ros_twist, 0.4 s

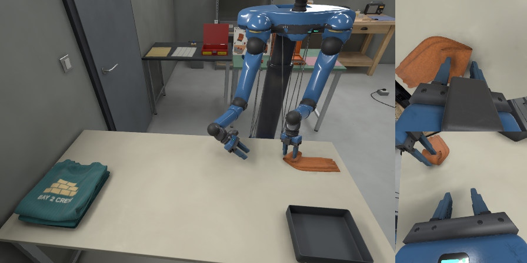R 553 -269 56, 26 81 -53, 95 -30 0, 45. L 510 -14 27, 24 8 -97, -67 -70 -23, 48. Base. Camera 1444 -433 907, -78 -9 -62, -9 100 -3

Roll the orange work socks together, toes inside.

right_twist: {linear: {x: 0.000, y: 0.000, z: 0.000}, angular: {x: 0.00, y: 0.00, z: 0.00}}
right_gripper: {position: 0.045}
left_twist: {linear: {x: 0.005, y: 0.005, z: -0.002}, angular: {x: 0.00, y: 0.00, z: 0.00}}
left_gripper: {position: 0.031}
cmd_vel: {linear: {x: 0.000, y: 0.000}, angular: {z: 0.000}}
